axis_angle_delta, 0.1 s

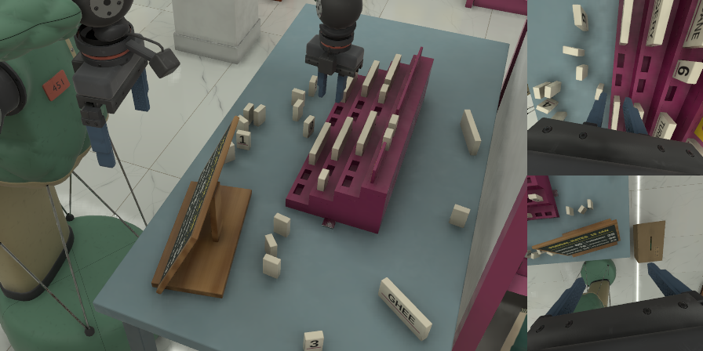R 487 -371 361, 0 0 -100, 0 -100 0, 110. L 716 112 112, 1 0 -100, 96 -27 1, 30. Base. Camera 813 -919 877, -16 69 -70, 97 24 0

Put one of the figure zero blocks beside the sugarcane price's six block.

right position: 0.0 0.0 0.0
left position: -3.5 -1.3 -2.2; rotation: 0.03 0.04 -1.00 2.1
base: 0.0 0.0 0.0
